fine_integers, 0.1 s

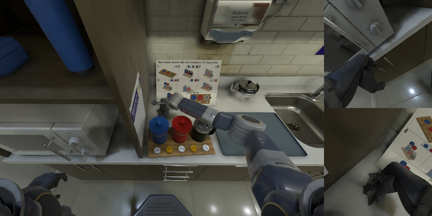R 634 0 22, -2 17 -99, 99 16 1, 0, tips 15 39 125, 22 50 126, 4 50 126, -13 47 122, -28 49 109. L 199 432 33, 0 0 -100, -100 0 0, 29, tips 15 -16 124, 15 -77 125, 6 -43 74, -10 -40 66, -22 -39 59. Base. Head 0 49. Camera 110 1 651, 66 0 -75, 0 -100 0
63377,-3,2165,-19463,-22970,-1760,0,1508,3863,12485,2227,5047,12575,407,4961,12630,-1268,4700,12196,-2772,4872,10908,19881,43191,3292,22223,-22169,58,2877,1481,-1632,12419,1496,-7677,12536,643,-4340,7424,-983,-3994,6560,-2157,-3880,5941,0,0,0,3,8506

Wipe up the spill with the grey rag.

62304,-1137,1689,-19313,-22685,-1117,0,2209,8359,9727,1770,2248,11071,494,3436,11787,-1271,4705,12200,-2767,4869,10909,19899,43203,3290,22223,-22168,57,2880,1488,-1627,12420,1496,-7692,12538,644,-4327,7379,-985,-3998,6575,-2084,-3936,5959,1,-11,-2,3,8503
